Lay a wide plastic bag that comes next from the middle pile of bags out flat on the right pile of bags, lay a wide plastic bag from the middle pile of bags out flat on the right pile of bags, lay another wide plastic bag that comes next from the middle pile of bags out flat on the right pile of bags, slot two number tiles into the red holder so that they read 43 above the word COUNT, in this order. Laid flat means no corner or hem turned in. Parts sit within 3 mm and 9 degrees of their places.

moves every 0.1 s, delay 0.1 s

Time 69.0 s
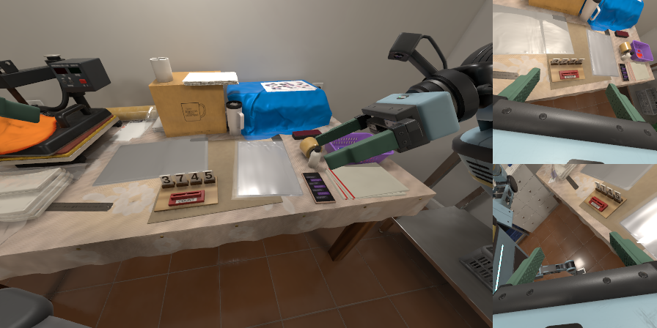C539 R528535308418557508529529591110e606562264 L410523310532564570595477478110e350549250 E512540

hold
R500497500 L500497500
R500490499e502487498 L500490499e501492502
R500481499501500500500e503476496 L500481499501500500500e501485503
R500474499e502471496 L500475499e501478502
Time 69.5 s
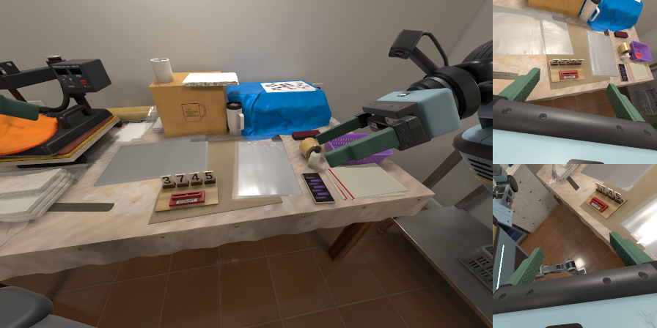C539 R528534309418557509529528591110e607560265 L411523310532564570595477478110e351549251 E512540

R500472500e501470498 L500473499e500474500
R500475500e501473498 L500475500e500475499
R500481500e500478497 L500481500e500480499
R500484500e500479495 L500483501e500482499
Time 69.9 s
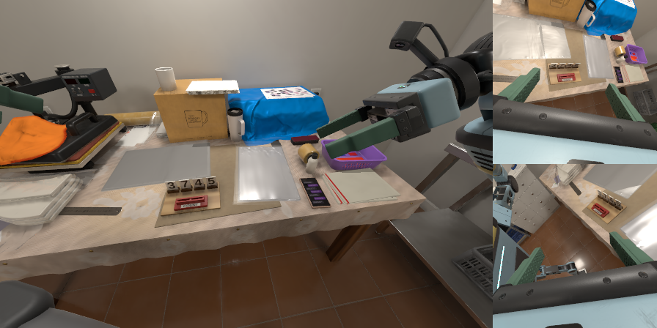C539 R529533312418557509529528591110e608558266 L411521313532564570595477478110e351548254 E512540

R500487501e501480493 L500487501e501487501
R501496502499500500500e501489494 L500495502499500500500e502495503
hold
hold
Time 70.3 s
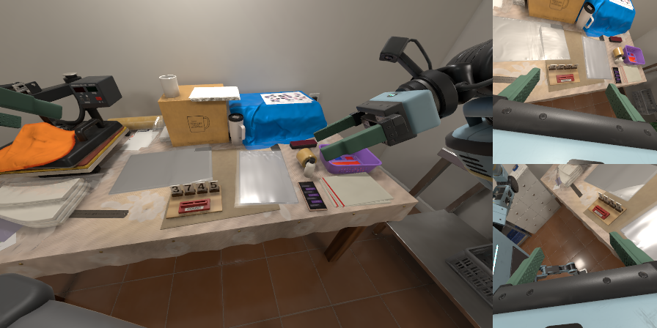C539 R529538315418557508529529591110e609560267 L412525316532564570595477478110e352552257 E512540

L500499499
R499498499
hold
L500495500
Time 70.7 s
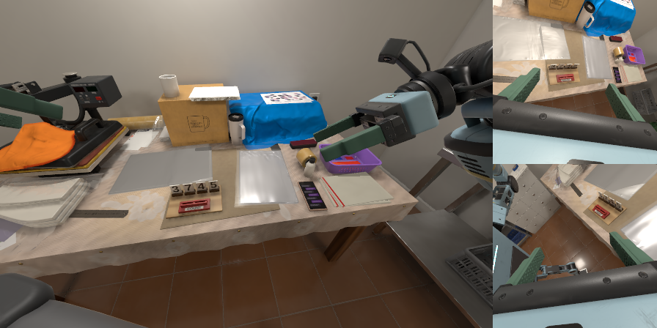C539 R529537315418557508529529591110e609560267 L412525316532564570595477478110e352551257 E512540

L500489500
L500479500
L500471500
L500462500
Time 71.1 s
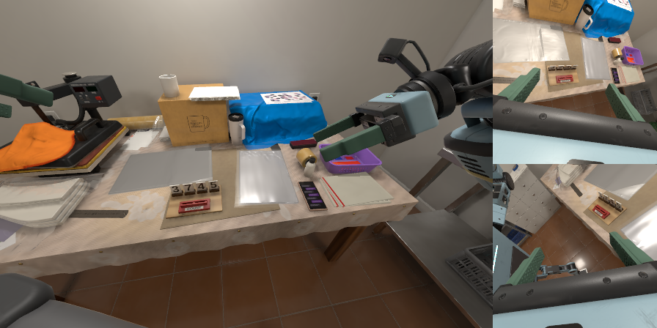C539 R529537315418557508529529591110e609560267 L412517316532564570595477478110e351541254 E512540

L500456500
L500459500
L500465500
L500475500
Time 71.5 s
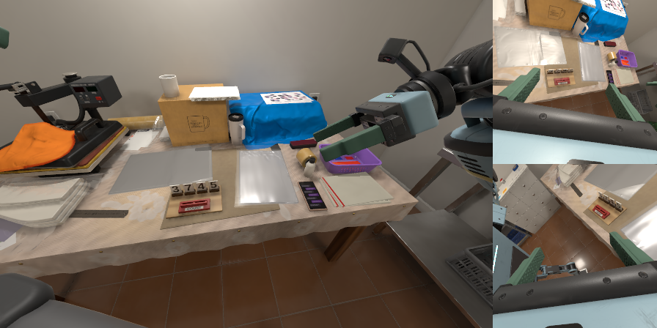C539 R529537315418557508529529591110e609560267 L412499316532565569595477478110e352521247 E512540

L500484500
R500500500 L500492501
L500497500
hold
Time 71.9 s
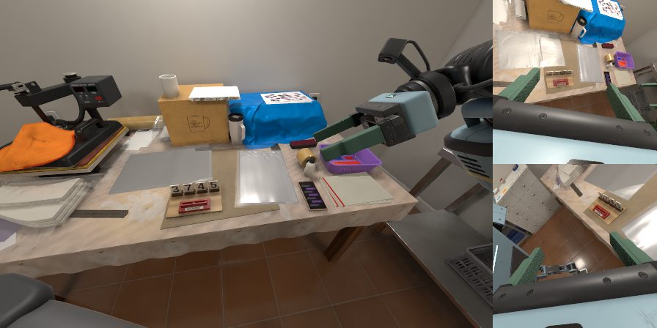C539 R529537315418557508529529591110e609560267 L412495316532564570595477478110e353516245 E512540

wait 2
B501501501
B502504502
B504507503
B507511505
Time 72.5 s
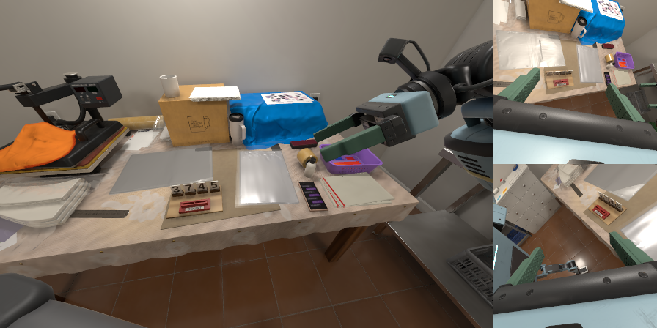C539 R529537315418557508529529591110e608560268 L412495316532564570595477478110e352517245 E512540

B509514506
B510517507
B512519509
B513522511
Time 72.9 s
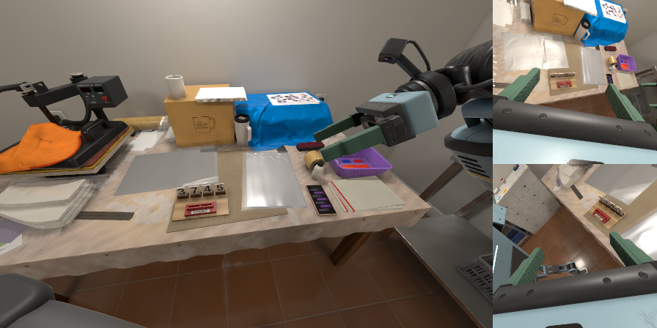C539 R529537315418557508529529591110e608560268 L412495316532564570595477478110e352517245 E512540

B515524512
B516527512
B518529513
B519532514
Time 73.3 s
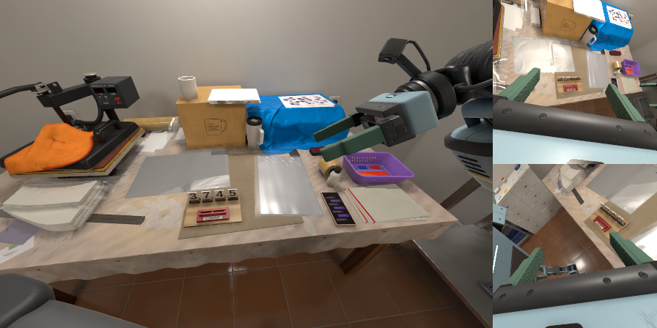C539 R529537315418557508529529591110e607560269 L412495316532564570595477478110e351517246 E512540

L499500501 B520533515
B521535516
B522536517
B522537518
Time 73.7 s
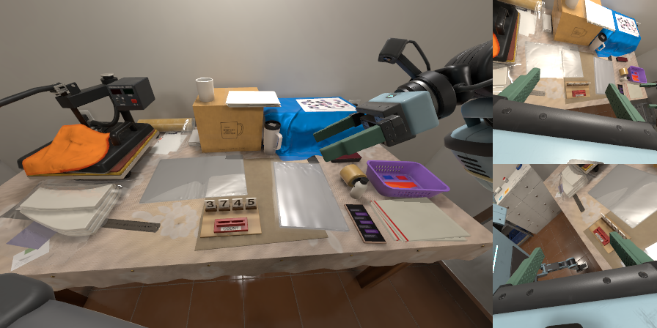C539 R529537315418557508529529591110e607560269 L412495316532564570595477478110e351517246 E512540

B523539518
B524539518
B524539518
B524540518
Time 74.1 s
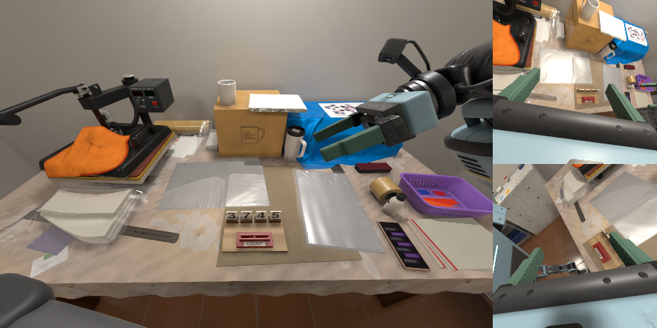C539 R529537315418557508529529591110e607560269 L412495316532564570595477478110e351517246 E512540

B524540518
B523540519
B523539518
B523538517
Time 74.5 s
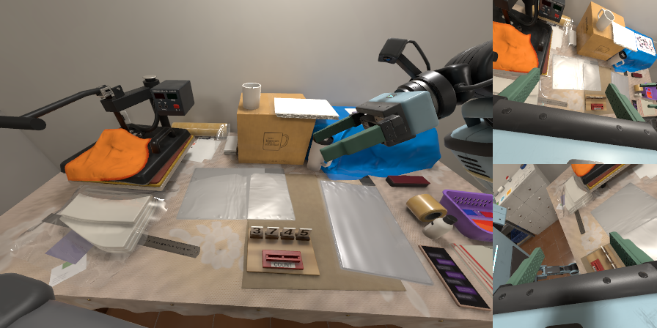C539 R529537315418557508529529591110e607560269 L412495316532564570595477478110e351517246 E512540

B522537517
B521535517
B521534516
B520532515
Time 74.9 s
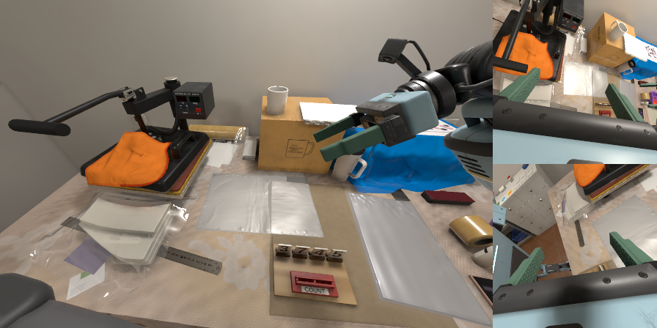C539 R529537315418557508529529591110e607560269 L412495316532564570595477478110e352517246 E512540

B518530514
B517529513
B516526512
B514524511
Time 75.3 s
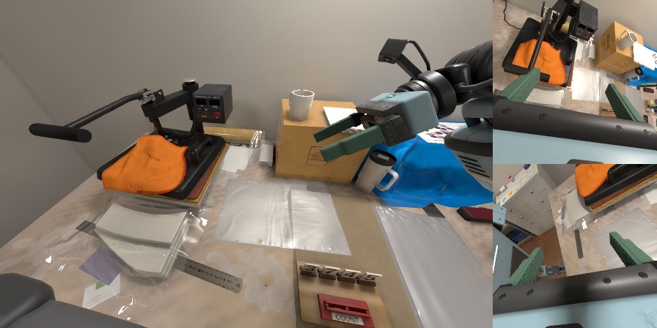C539 R529537315418557508529529591110e608560268 L412495316532564570595477478110e352517246 E512540

B513521510
B511518508
B509515507
B507512506
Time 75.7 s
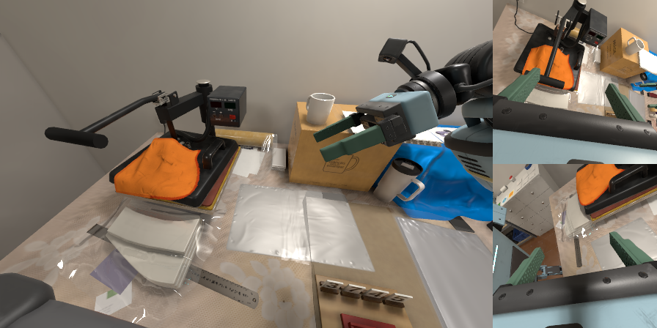C539 R529537315418557508529529591110e608560267 L412495316532564570595477478110e353517245 E512540

B506509504
B504506502
hold
hold
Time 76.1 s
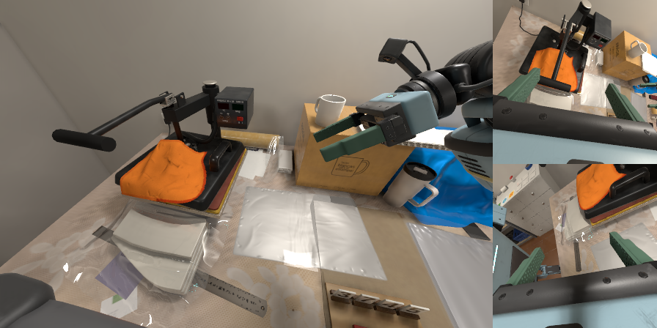C539 R529537315418557508529529591110e609560267 L412495316532564570595477478110e354517245 E512540

hold
hold
hold
hold
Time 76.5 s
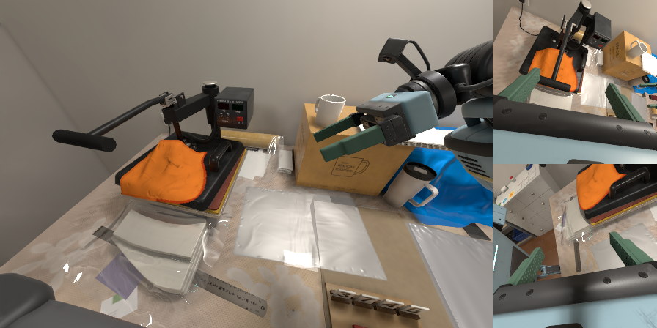C539 R529537315418557508529529591110e609560267 L412495316532564570595477478110e353517245 E512540

E488498
E462495
E428490
E399485
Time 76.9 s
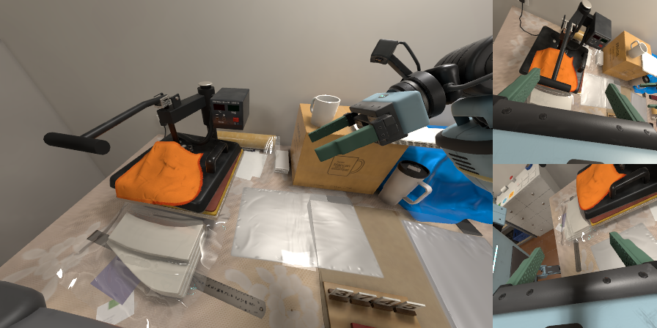C538 R522537317418557501521529593110e605560276 L405495308526564572596477486110e353517233 E507539

E384483
E387484
E409487
E443492
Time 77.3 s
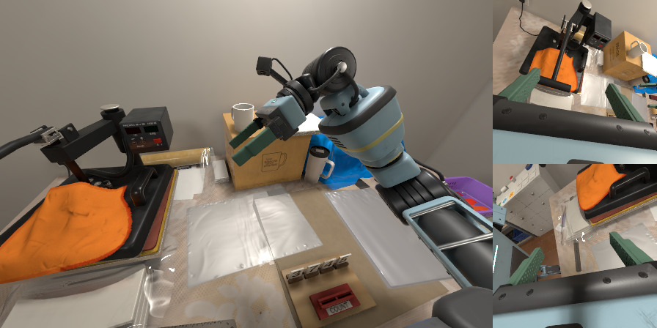C534 R480539319426557464477529593110e573561320 L379496258490564576592477531110e367518167 E480535

hold
hold
hold
hold
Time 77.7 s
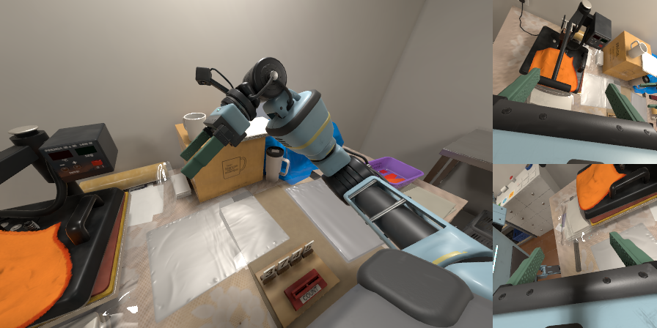C533 R467539315432557454464529589110e559562330 L377497241480564574587477544110e377519149 E471534

hold
hold
R501504503500502499495
R503509506499504497490
R506516510498506494500
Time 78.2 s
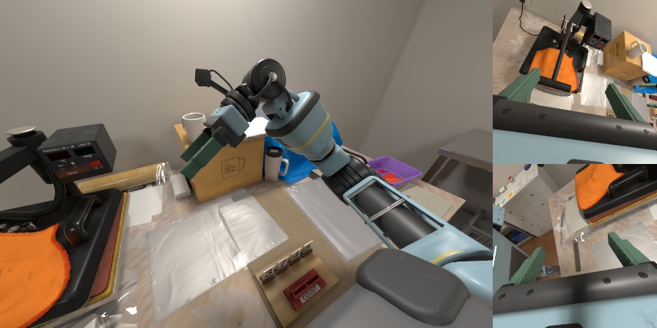C533 R468541317432558455467530589100e560562330 L377497241479564574587477544110e377519149 E471534

R509523514498509492495
R511529518497512490500
R512533521497514488495
R513534522497514487500
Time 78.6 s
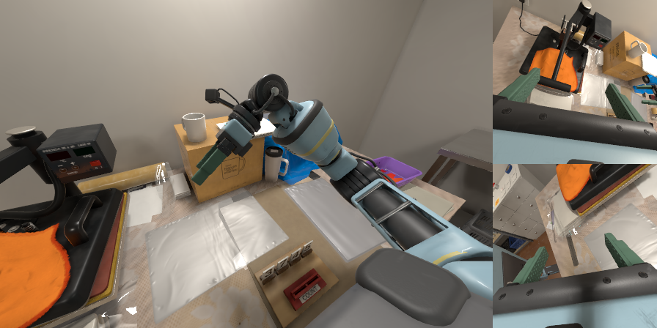C533 R472553324434566464487537592090e567564329 L377497240480564574587477544110e377519149 E471534

R513535521497514488495
R513535522497514488500
R513535522496514488495
R513534521496514488500
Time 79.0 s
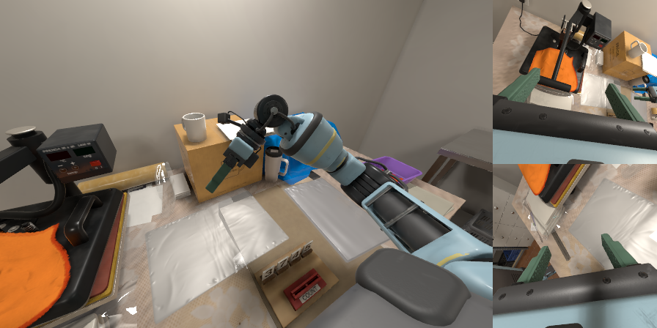C533 R478568334440575473514543589080e574566327 L377497240480564574587477544110e377519149 E471534

R513534521497514487495
R514534521497514487500
R514534521497514488495
R514535521497514488500
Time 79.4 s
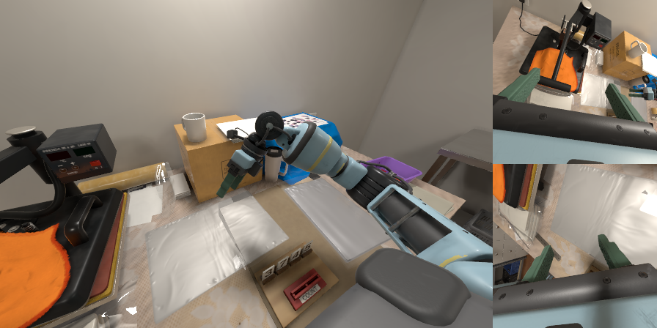C533 R484583343450584480540543581070e577567326 L377497241480564574587477544110e377519149 E471534

R514534521497514487494
R514533521497514487500
R514533520497514488496
R514534520497514488500
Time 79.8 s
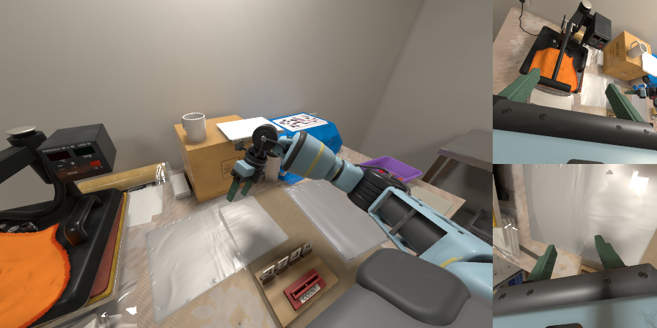C533 R490598352463592485564537568060e576569326 L377497240479564574587477544110e377519149 E471534

R514533520497514488500
R512533517498512489500
R508532513498510491500
R504530508499507494500
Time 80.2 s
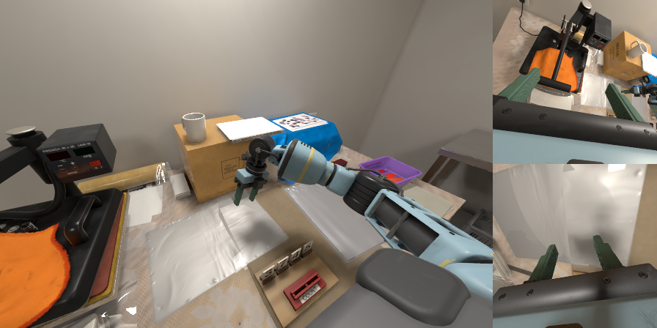C533 R495612359475596486580528553060e573571326 L377497240479564574587477544110e377519149 E471534

R501528503500504497500
R498524500500502499500
R497520498
R498514499
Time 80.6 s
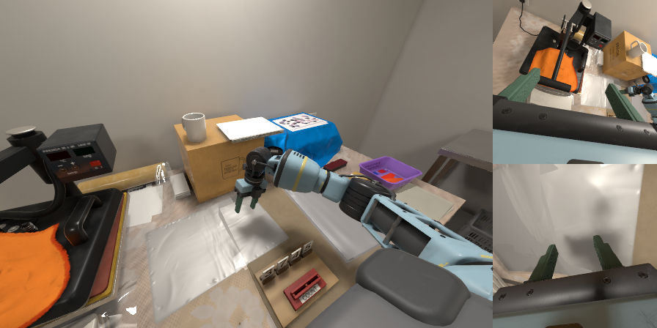C533 R495623360478597487583526550060e572575325 L377497240479564574587477544110e377519149 E471534

R499509499
R499504500
R499501500
hold
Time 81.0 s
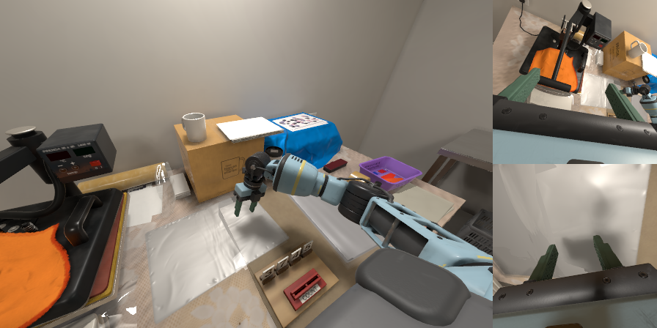C533 R495625360478597487583526550060e571576324 L377497241479564574587477544110e377519149 E471534

hold
R500500500
R500502500
R500505500
R500506500
R500506500
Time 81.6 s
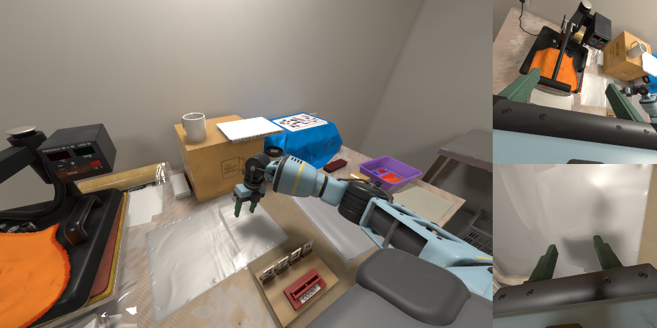C533 R495627360477597487583526550060e571577324 L377497241479564574587477544110e377519149 E471534

R500505500
R500506500
R500506500
R500506500
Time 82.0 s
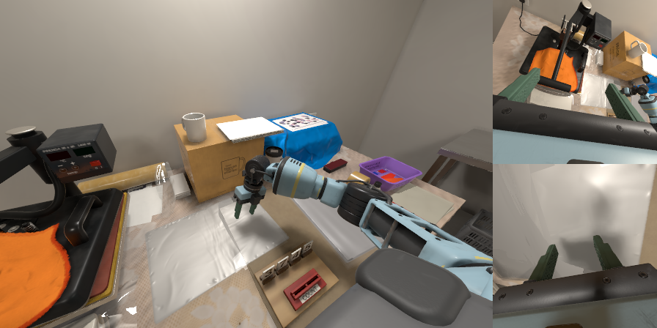C533 R495629360478597487583526550060e571578324 L377497241479564574587477544110e377519149 E471534

R500506500
R500506500
R500506500
R500505500
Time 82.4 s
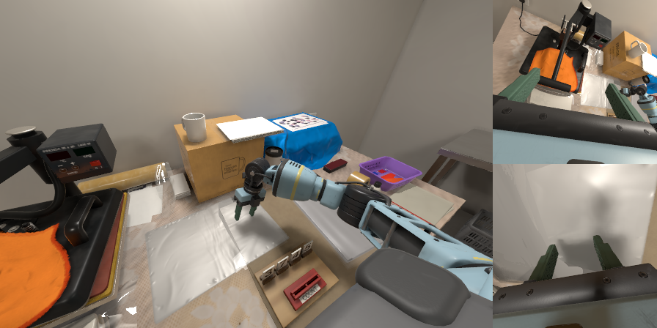C533 R495632360478597487583526550060e571579323 L377497241479564574587477544110e377519149 E471534

R500505500
R500500500
hold
hold
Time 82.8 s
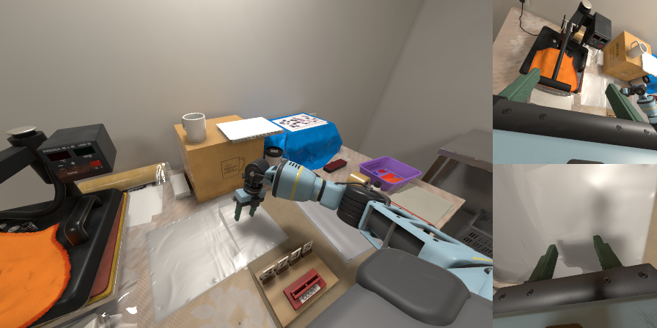C533 R495632360478597487583526550060e570579324 L377497241479564574587477544110e377519149 E471534

hold
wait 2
R501500499
R503500500
R511500506
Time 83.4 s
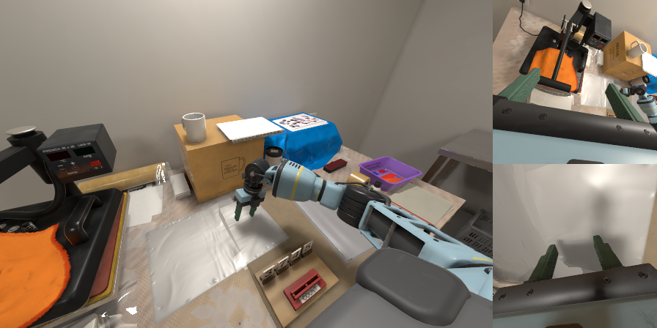C533 R495632359478597487583526550060e571579323 L377497241480564574587477544110e377519149 E471534

R517501511
R514501509
hold
hold
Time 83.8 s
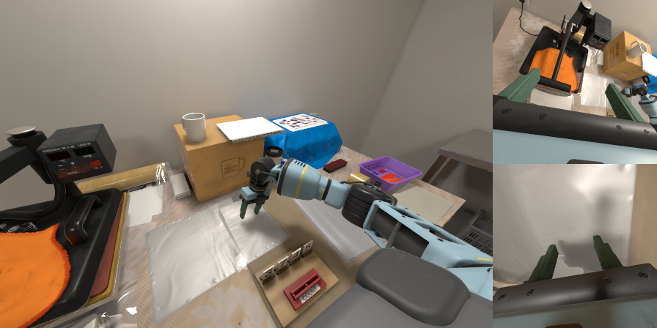C533 R500632363478597487583526550060e574578323 L377497240479564574587477544110e377519149 E471534

hold
hold
R501495501
R504490503
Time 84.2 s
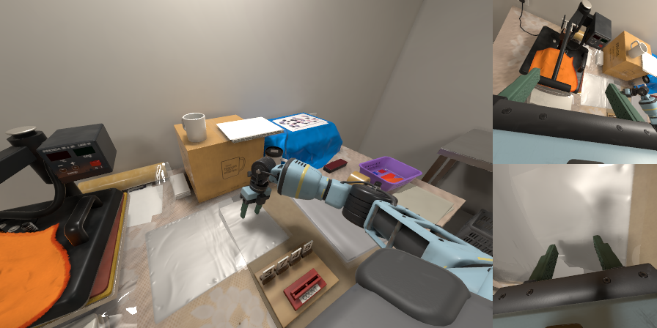C533 R500631363478597487583526550060e574578323 L377497241479564574587477544110e377519149 E471534

R514492513499500501500
R526497523498500502500
R533500528498500503500
R531502527498500503500
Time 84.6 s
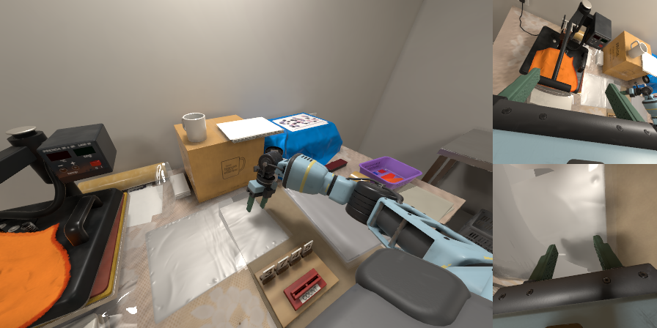C533 R510629371475596485582529549060e577575323 L377497240479564574587477544110e377519149 E471534

R522509518499500502500
R513515509
R505514503
R500508501
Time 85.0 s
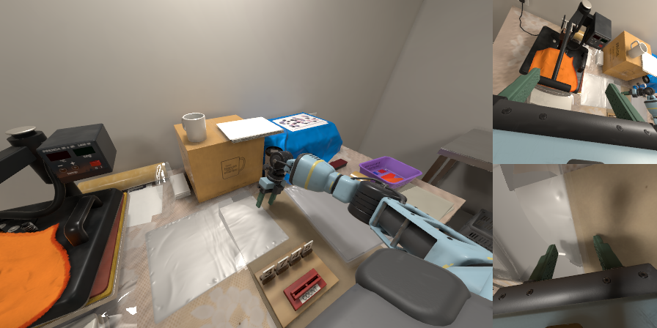C533 R517634376473595484581531549060e577576323 L377497240479564574587477544110e377519149 E471534

hold
hold
hold
R500501500
R500504500
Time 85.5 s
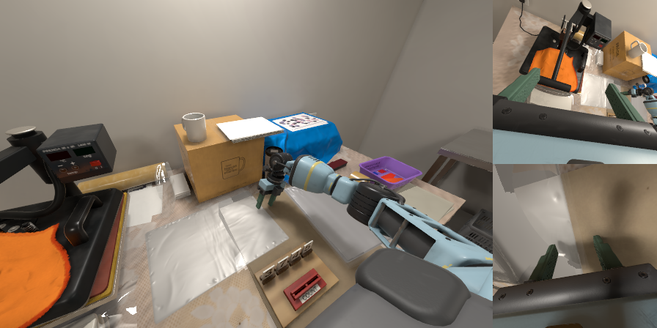C533 R517635376473595484581531549060e577576323 L377497241479564574587477544110e377519149 E471534

R500506500
R500500500
hold
hold
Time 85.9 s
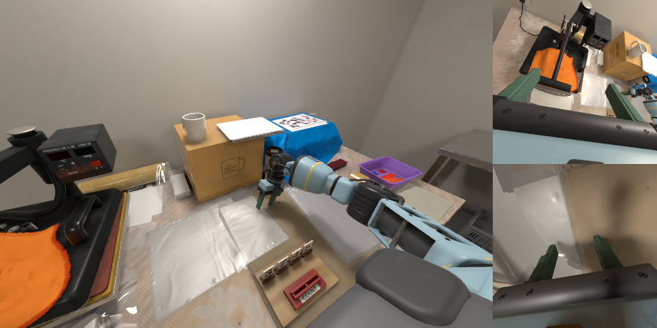C533 R517635376474595484582531549060e577577323 L377497241479564574587477544110e377519149 E471534

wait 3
R498500499
R491500494
R483499490499500502500
R487497493495501507500
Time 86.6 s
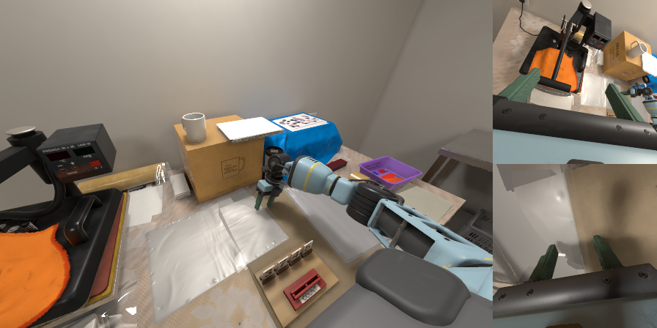C533 R513635374472595483581532549060e576577323 L377497240479564574587477544110e377519149 E471534

R495495498492501513500
R500494500490500516500
R501493500490500517500
R500492500490500517500
